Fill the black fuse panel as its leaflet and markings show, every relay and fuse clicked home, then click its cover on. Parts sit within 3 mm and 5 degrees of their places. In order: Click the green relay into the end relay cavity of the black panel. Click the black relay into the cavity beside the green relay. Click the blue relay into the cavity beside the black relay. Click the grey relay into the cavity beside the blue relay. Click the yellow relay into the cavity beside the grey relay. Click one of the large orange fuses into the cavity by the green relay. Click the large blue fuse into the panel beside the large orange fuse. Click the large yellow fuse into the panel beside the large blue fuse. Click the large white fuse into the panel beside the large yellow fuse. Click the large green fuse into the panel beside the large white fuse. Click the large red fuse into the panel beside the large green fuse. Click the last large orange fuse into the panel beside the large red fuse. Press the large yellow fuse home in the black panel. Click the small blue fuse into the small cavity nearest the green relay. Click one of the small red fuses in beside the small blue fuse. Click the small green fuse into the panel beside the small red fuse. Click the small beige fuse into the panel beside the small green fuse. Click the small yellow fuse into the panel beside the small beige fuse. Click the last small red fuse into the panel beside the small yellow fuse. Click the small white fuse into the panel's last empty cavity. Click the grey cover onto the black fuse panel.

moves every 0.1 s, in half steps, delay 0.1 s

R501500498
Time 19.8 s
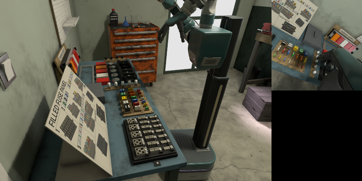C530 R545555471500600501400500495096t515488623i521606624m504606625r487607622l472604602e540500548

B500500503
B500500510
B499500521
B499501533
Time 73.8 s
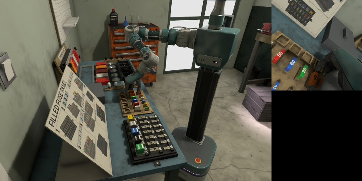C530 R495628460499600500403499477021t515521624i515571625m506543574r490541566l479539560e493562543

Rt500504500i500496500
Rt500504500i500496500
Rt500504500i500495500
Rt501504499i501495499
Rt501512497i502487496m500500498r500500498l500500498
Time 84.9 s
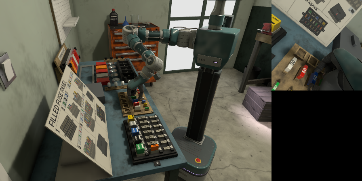C530 R498628444499600500403499477013t515526624i515565625m507543573r490540565l479539559e491559524

R503496500i503479493m500500497r500500497l501500497
R503480500m500500497r500500497
R504460498m500500497r500500497l500500498
R506446487m500500497r500500497l500500498
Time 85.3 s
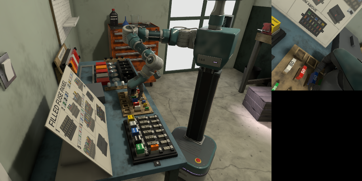C530 R498626444499600500403499477012t515527624i515565625m507544569r490540562l479539556e491558524

R511444470e501472477
R516460439m500500497r500501497l500501498e503472442
R521480415500500500500
R525494402
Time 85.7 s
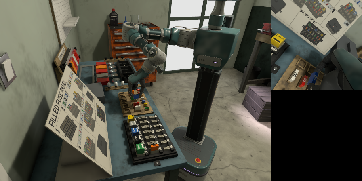C530 R501616435499600500403499477012t515527624i515565625m507544565r490540558l479540553e491553518

R526500403m500501498r500501498l500501498
R525500405
R525498405e528498410
R525498405r499502499l500501499e533498414
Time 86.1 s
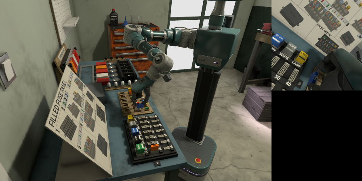C530 R505617414499600501403500477013t515527624i515565625m507544563r490541556l478541551e495553496

R525498405e538504414
R524500404e543506418
R524500404
R525500405
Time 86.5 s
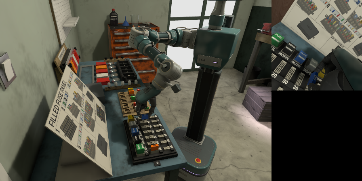C530 R510617393500600501403500477013t515527624i515565625m507545563r490543556l478542550e503553477

R524498406
R521502415
R518508431
R511516454
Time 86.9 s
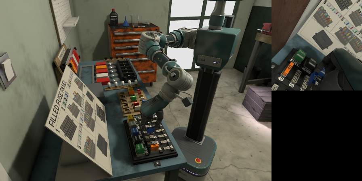C530 R515618374500600501403500477013t515527624i515565625m507545563r490543556l478542550e516556461

R507520474
R504512490
hold
R502500501
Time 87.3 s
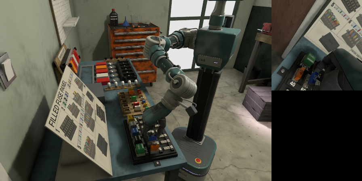C530 R516621368500600501403500477013t515527624i515565625m507545563r490543556l478542550e522560455

hold
hold
R502502501500498500500
R503506503500496500500
R503510503
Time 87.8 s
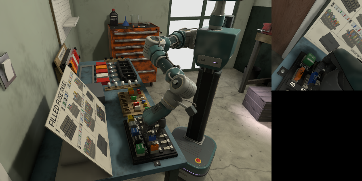C530 R516621368500600501403500476013t515527624i515565625m507545563r490543556l478542550e521560455

R503512500e504502498
R503514500
R503514500
R503518503
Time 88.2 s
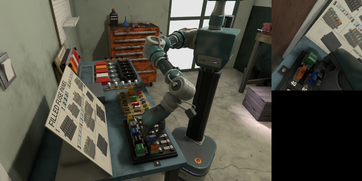C530 R516624368500600500403500475013t516527624i515565625m507545563r490543556l478542550e521560455

R503520503
R503520503
R503522503
R503524503
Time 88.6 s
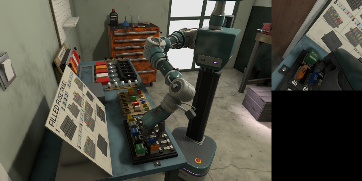C530 R516625368500600500403500475013t516527624i515565625m507545563r490543556l478542550e521561455

R503526503
R503516503
R502504501
R502498501
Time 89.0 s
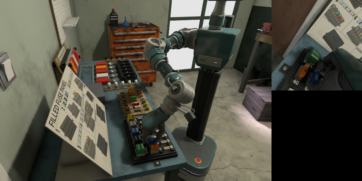C530 R516627368500600500403500475013t516527624i515565625m507545563r490543556l478542550e522562455

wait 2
Rt501511497i502489497
Rt499500500i500499500
Rt500499500i500501500
Rt500499500i500502500
Rt500499500i500502500
Rt500498500i500503500
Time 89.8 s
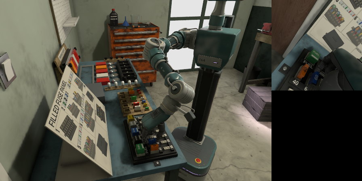C530 R516627368500600501403500475016t516524624i515567625m507545563r490543556l478542550e521562455

R503498500t500495500i500505500m500499504r500499504l500498503
Rm500500506l500499503
Rt500497500i500503500m499500506r500498507l501498506
Rm499500506l501499503
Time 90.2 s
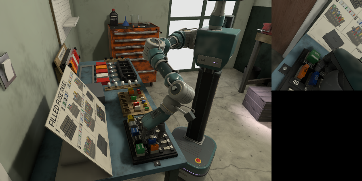C530 R516627368500600501403500475023t515520624i515572625m507544568r490542559l478541553e521562455

Ri500501500m499499505r500500504
Rr500500502l500500502
R504496501m500500502r500500502
R503494503t500501500
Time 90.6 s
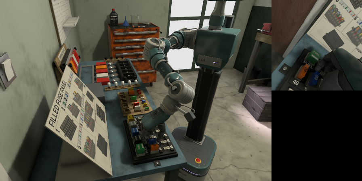C530 R516627368500600501403500475024t515520624i515574625m506543573r490541564l478540557e522562455

R503484503r500500502l501500502
R502468504m500500501r500499501
R500460518
R493466547
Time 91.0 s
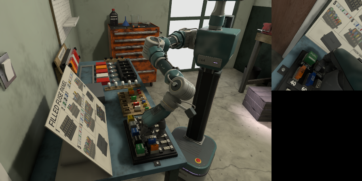C530 R516622369500600500403500475023t515521624i515574625m506543574r490540566l479539559e521560456

R485480575e446474556
R481490595
R481498603
R480500605
